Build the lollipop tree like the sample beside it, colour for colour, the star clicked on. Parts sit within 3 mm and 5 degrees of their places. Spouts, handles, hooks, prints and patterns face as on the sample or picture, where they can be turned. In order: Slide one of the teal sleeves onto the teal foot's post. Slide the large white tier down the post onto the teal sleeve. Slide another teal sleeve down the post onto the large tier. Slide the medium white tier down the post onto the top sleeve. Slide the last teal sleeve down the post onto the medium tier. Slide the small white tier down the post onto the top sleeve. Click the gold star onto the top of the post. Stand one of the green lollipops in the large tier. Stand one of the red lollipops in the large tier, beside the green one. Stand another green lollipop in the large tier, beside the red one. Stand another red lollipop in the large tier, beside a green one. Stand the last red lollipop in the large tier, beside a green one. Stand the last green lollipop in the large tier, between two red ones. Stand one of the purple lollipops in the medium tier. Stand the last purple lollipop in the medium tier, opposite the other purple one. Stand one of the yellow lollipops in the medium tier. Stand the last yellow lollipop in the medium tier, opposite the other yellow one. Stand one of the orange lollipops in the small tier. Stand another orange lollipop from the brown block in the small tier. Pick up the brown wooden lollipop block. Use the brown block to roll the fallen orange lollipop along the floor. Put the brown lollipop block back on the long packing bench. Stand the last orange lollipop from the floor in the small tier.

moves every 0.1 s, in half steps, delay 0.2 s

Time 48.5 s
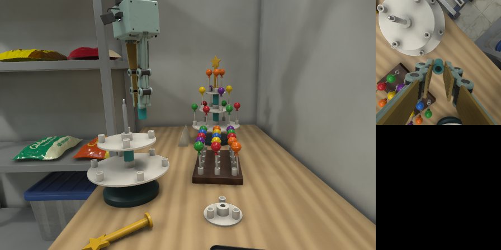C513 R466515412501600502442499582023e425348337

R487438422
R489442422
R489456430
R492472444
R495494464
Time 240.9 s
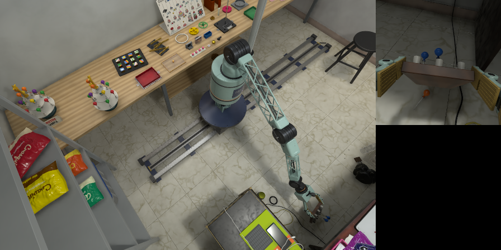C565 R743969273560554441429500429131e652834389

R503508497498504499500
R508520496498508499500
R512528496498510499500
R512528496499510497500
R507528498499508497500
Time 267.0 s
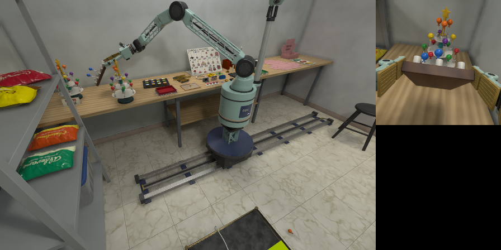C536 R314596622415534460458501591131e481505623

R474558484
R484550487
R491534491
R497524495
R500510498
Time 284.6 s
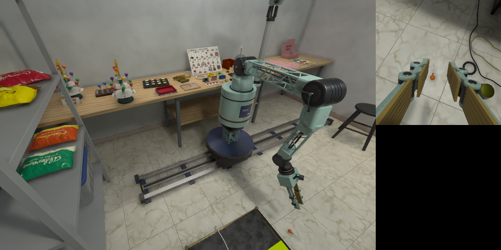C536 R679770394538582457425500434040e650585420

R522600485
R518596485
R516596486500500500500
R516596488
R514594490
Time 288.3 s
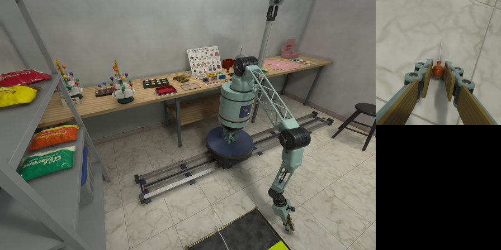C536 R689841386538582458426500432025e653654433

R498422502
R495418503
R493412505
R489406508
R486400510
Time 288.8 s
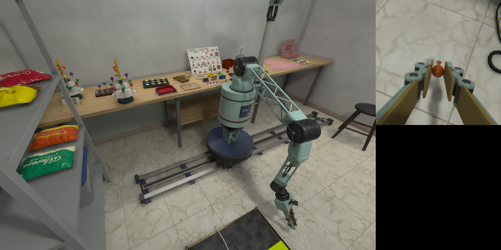C536 R688823388538582457426499433025e655638427

R484394512
R484394512
R482394512
R482394512
R482392512
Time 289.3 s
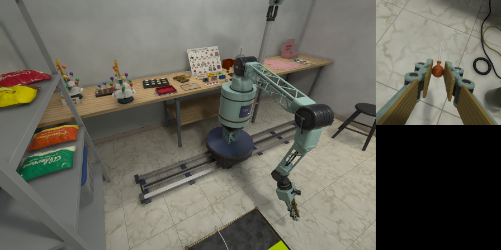C536 R683793391538582457426499433025e653605421

R482394512
R482394513502498498500
R484392514
R484392512
R484394512
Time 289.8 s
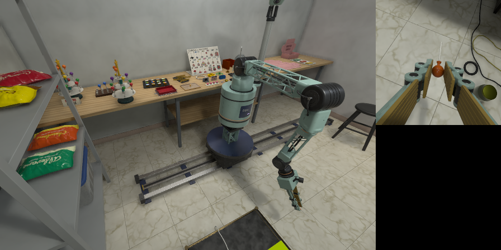C536 R679767394538582457426499433025e649583420

R482394512
R478394511500498500500
R476394513
R474396512500498500500
R470396512500498500500
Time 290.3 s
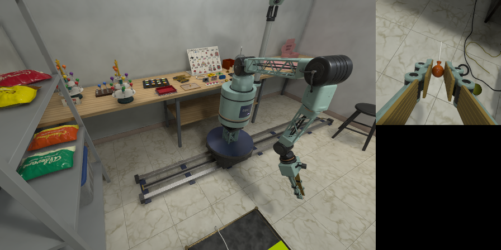C536 R673735398538582457427499432025e642548424

R464396511498496500500
R462398513498496502500
R460400512498496502500
R456402512498496502500
R450404513497496504500
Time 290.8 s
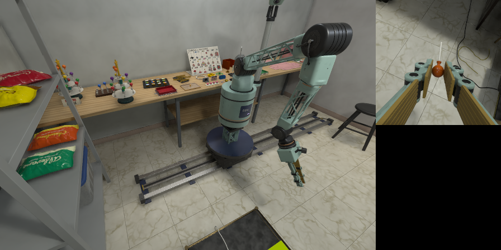C536 R663708402538581456428496431025e632521433

R448404512497496504500
R444406512495496503500
R440408511495494505500
R438412511495494505500
R434412510495494505500
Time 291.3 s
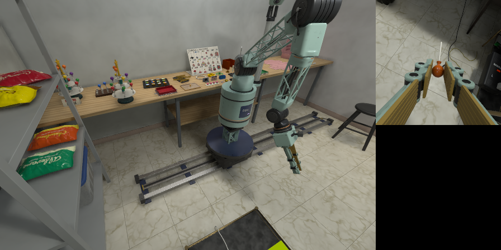C536 R649683405537581454431490428025e618496447

R430416512495494505500
R430416510493494507500
R428420510493494507500
R428420511493494507500
R426420509493494507500
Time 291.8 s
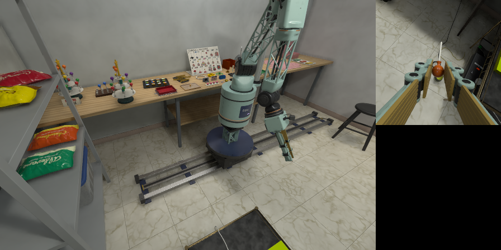C536 R631660408535580451436482425025e602476465

R430422510493494507500
R436432509495494505500
R448446508497496506500
R465464505497498504500
R479478503497498504500
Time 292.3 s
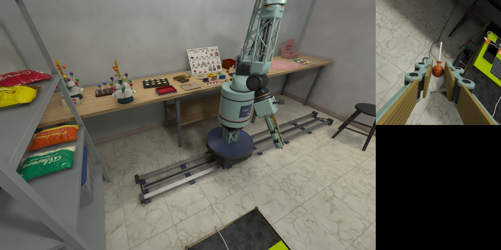C536 R613641411534579449441475423025e591461485

R490492499
hold
R500500500500502500500
R500500500
hold
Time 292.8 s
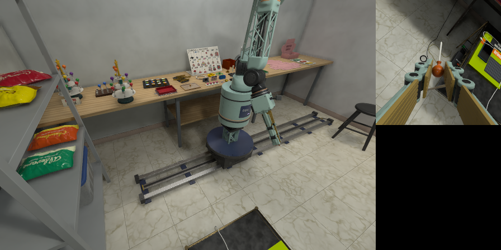C536 R611638411533579448442473423025e590458488

hold
hold
R487492506498498502500
R468480511497496506500
R442462520497496510500
R422452525494494515500
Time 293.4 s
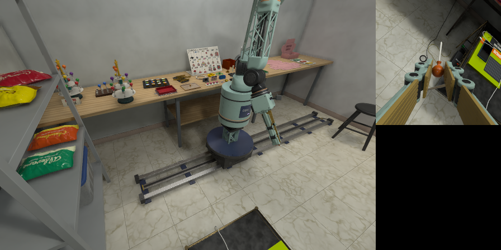C536 R609637412532579447443472423025e589457491

R410444531491492517500
R406444531493492517500
R406442531493494517500
R406442531493494519500
R407442529493494519500
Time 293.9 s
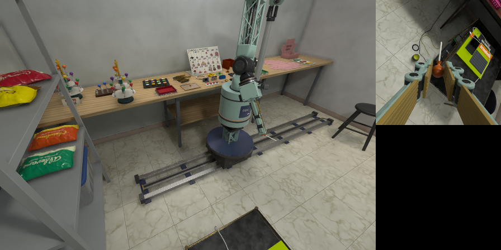C536 R587624420526579444452460422025e582447511

R407442529493492519500
R405442530493492519500
R405442530493494519500
R406442531493494519500
R406444535495494519500
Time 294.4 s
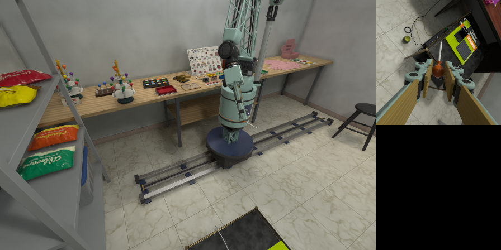C536 R562608428518578440466448422025e579440531

R405448539495494519500
R407450543495496519500
R408452545497496520500
R408454549497496522500
R407458555499496522500
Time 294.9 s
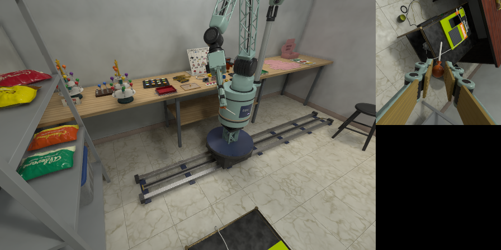C536 R537594439510576436480439424025e580436547

R409462557499496520500
R412466562501496520500
R411470566503498521500
R415470568503498521500
R416474573505498521500
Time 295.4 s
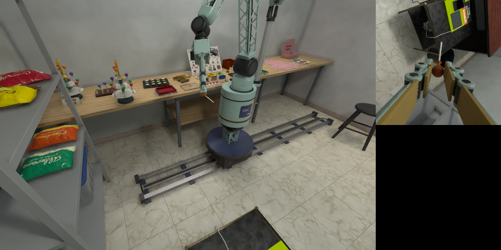C536 R513583454500576435495435424025e581434558

R418480577505498521500
R420482579505498521500
R421486581507500521500
R425488584509502522500
R425490586509502522500
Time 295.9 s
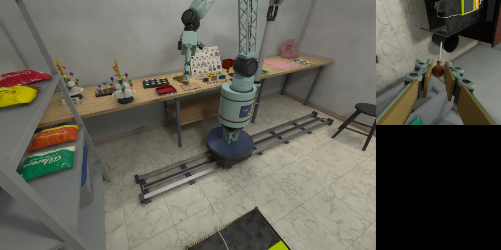C536 R491577475489576436509437423025e581434565

R425492586509500520500
R425492586509500520500
R425490586509502520500
R424490588509502522500
R427490586509500522500
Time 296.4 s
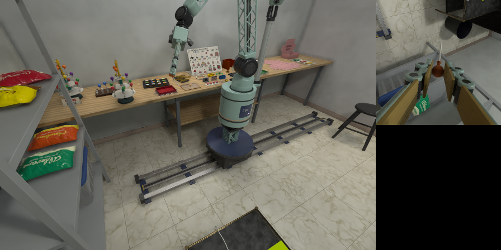C536 R472574498477576440520443420025e579434571

R425490586509500520500
R423490586509502520500
R425492586509502522500
R425492586509502522500
R424490588507502519500
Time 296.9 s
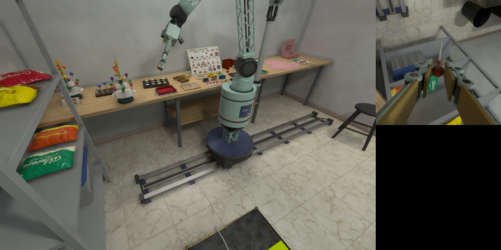C536 R454571519466575443530451418025e575434574

R427490584507502519500
R434492575507502519500
R445494561506502515500
R462496541504502511500
R476496525505502509500
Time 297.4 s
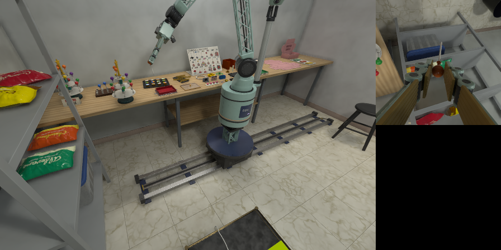C536 R434569543453571447538462416025e566437581

R490498511
hold
hold
hold
R486500510502502502500
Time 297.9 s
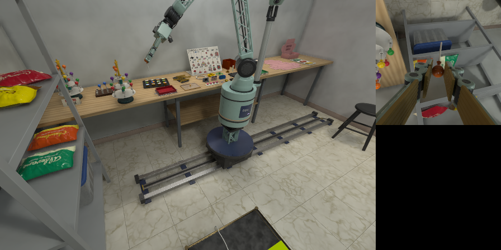C536 R430568548450570449540466415025e565437582

R472502522503502505500
R449504541507500507500
R431506556510502512500
R419508569512502514500
R417506571514504514500
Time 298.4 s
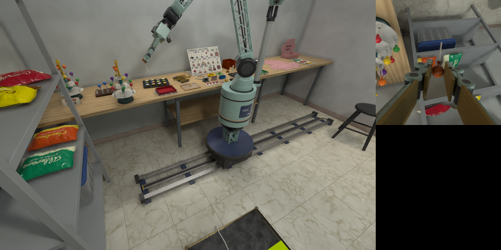C536 R422568554447569452540471413025e559439584

R416506573514504514500
R417504571514504516500
R414506572514504516500
R417506567512506516500
R419514557512506516500
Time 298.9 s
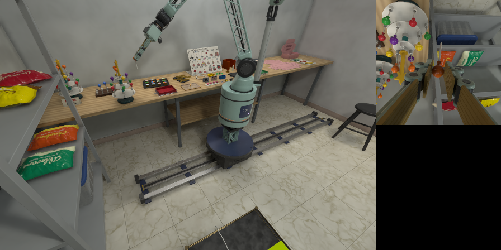C536 R400570573439568460542486411025e545445590

R423524541510504514500
R430532522507504509500
R438536509503504507500
R448536494
R455536491
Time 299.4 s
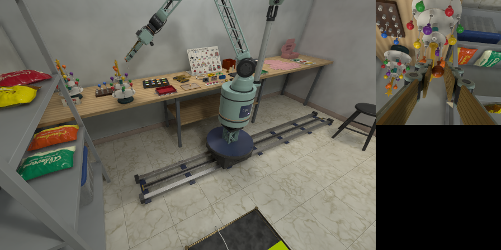C536 R381576584433566466542496409025e532451593

R469528491501502504500
R479518495
R490506497
hold
hold
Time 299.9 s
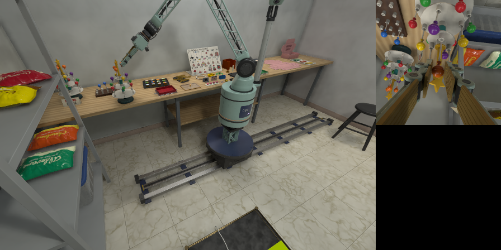C536 R371584582431564467541498409025e521458593

hold
R500504500
R500508500
R500512500
R500512500
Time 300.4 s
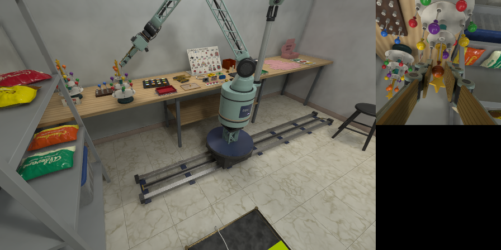C536 R371584582431564467541498409025e521458593

R500512500
R500512500
R500512500
R500512500
R500512500
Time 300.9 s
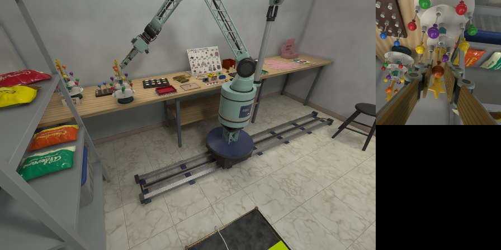C536 R371588582431564467541498409025e519459594

R500510498
R500506500
R500502500
hold
hold
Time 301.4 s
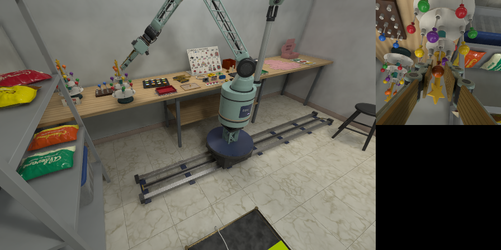C536 R371590582430564467541498409025e518460594

hold
R500500500498500498508
hold
R500500500500500500500
hold
hold
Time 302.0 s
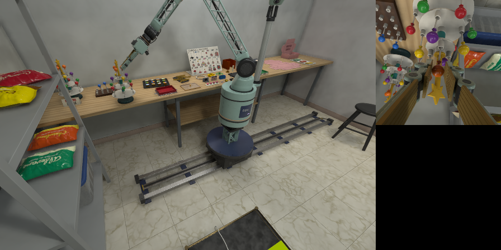C536 R371590582431565467541497409031e518460594

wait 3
R502498498
R505498497
R505498495
R503500492
R503500492
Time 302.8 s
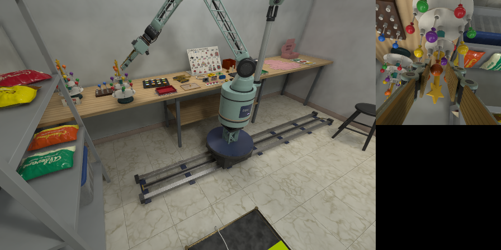C536 R371590581431564467541497409033e519459593

hold
R500498498
hold
R500500502
R497500506
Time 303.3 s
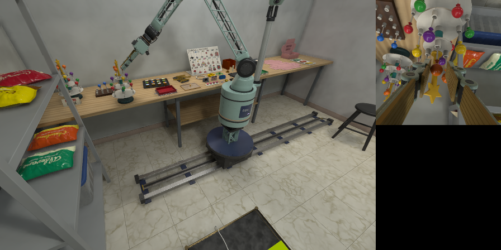C536 R372590580431564467541497409033e519459593

R497500504
hold
hold
hold
R513488506
R527476512500498500500
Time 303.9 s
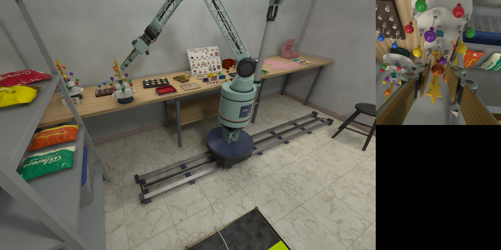C536 R371590581431564467541497409033e519459593

R526476514506490499500
R514492514515480496500
R506504515519474495500
R508508517521472493500
R503514519521472493500
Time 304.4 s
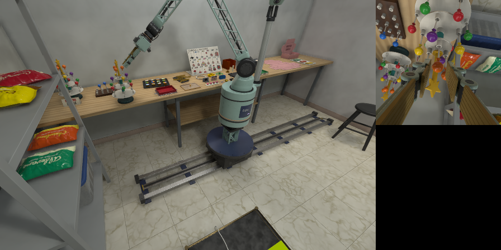C536 R376586583434566466547501412033e523457595

R501518520521472495500
R499522520521472495500
R498522516519472495500
R496522514519474495500
R494524511521474495500
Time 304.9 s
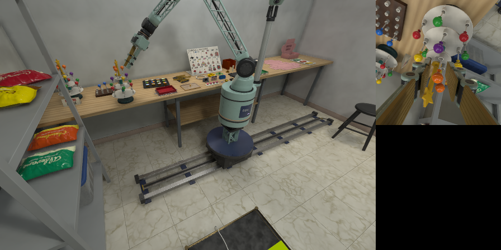C536 R377590589448577464570515431033e517461598

R493522505521474497500
R494524501521474497500
R494522499517478496500
R494514497513484496500
R494512497509490497500
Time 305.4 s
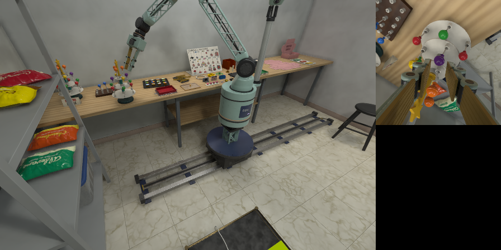C536 R375596591459585467586523454033e510467598

R497508495506494499500
R498502498504496501500
R500500500
hold
hold
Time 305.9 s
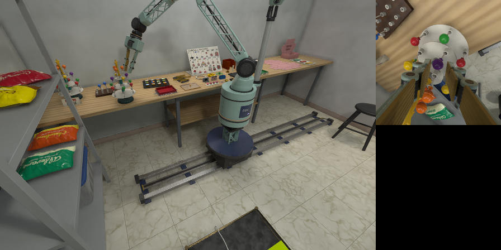C536 R374598590464588470590524463033e507468597

R496506497
R493514495
R491524493
R491526491
R491522493
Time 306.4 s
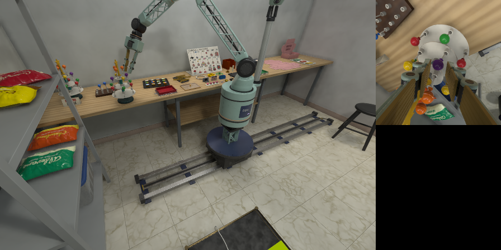C536 R373601590463588470589524462033e506470596

R495514495
R498506498
R503502496
R507500497
R508498499
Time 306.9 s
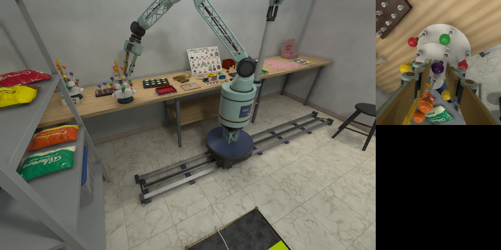C536 R372605588463588470589524462033e504471596

hold
hold
R498500500498500500500
R496498501
R496500501
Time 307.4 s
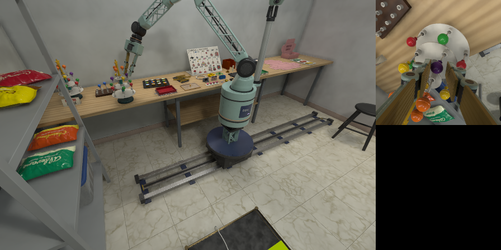C536 R373605588463588470589524462033e505471596

hold
hold
hold
R507482507
R516468513502502500500
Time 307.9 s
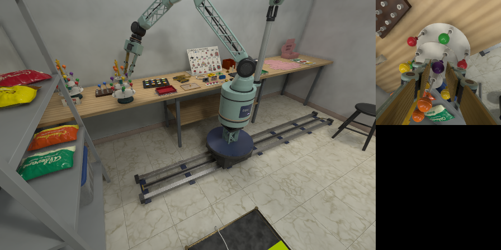C536 R372604588463588469589524462033e504471596

R539472512505512497500
R552494502507522491500
R553506486510528487500
R543512470510532485500
R523516451510532485500
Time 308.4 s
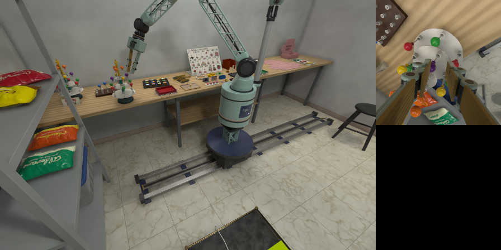C536 R382600589463590477584522451033e513463593

R507520442512530486500
R494530445512530486500
R488540456512530486500
R488544474510526489500
R488540488505520493500
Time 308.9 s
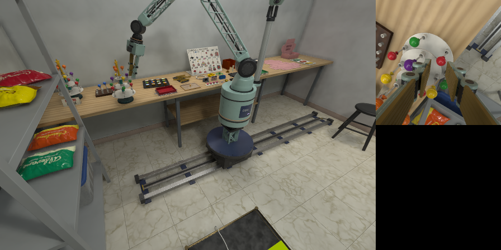C536 R385606577470595494571518432033e512463581

R492528497503512494500
R496518499503508496500
R498508498
hold
hold
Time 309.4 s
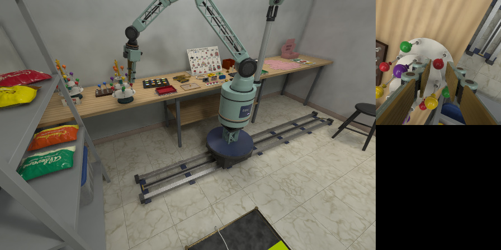C536 R382614575475597502562518424033e504470575

hold
R498508502
R496518501
R494526501
R494528499
R496522501
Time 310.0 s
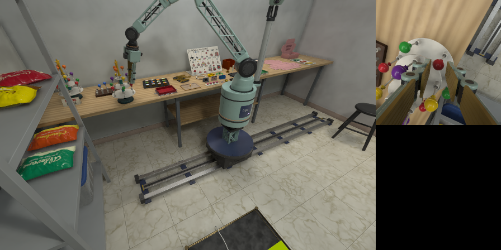C536 R382617575475597502562518424033e502472575

R496516499
R500506498
R503504496
R503500492
R501500490
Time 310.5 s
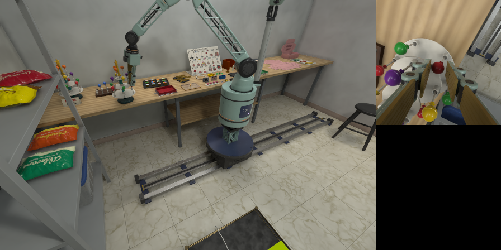C536 R381621574475597502562518424033e500473575

R501500490
R503500492
hold
R500498500
R497498504
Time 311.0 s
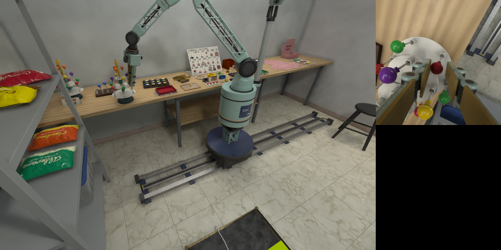C536 R382621572475597502562518424033e500473574

R497498504
R497500504
hold
hold
hold
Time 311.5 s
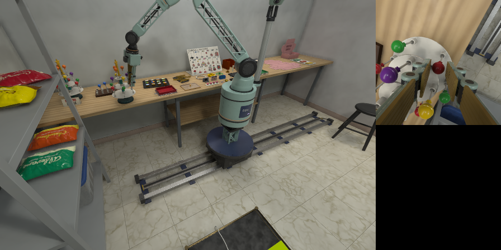C536 R381621573475597502562518424033e500473574

R504482499
R509460497502500500500
R511436492512506504500
R506426485523512505500
R491424466529516508500
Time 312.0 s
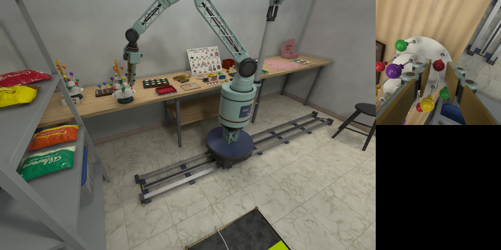C536 R382615573475597504562519424033e502471574

R472430455533516509500
R466454455529514506500
R467474465525512506500
R476492482519510507500
R485502492511506506500
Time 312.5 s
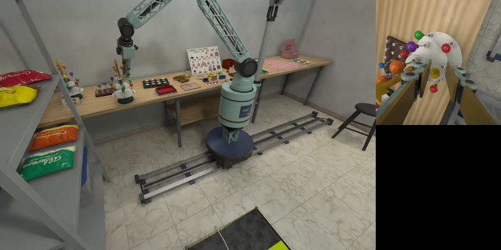C536 R377598563471590531549542424033e506470557

R492506501506502503500
hold
R500498498
hold
R500502500
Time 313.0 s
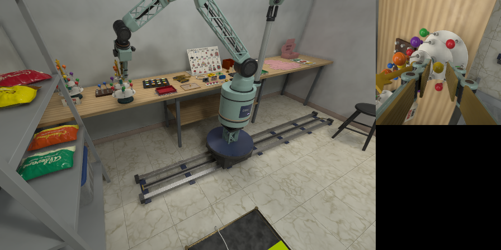C536 R375598562470588537546547425033e504472554

R497508504
R495514507
R493522509
R493526509
R493522509
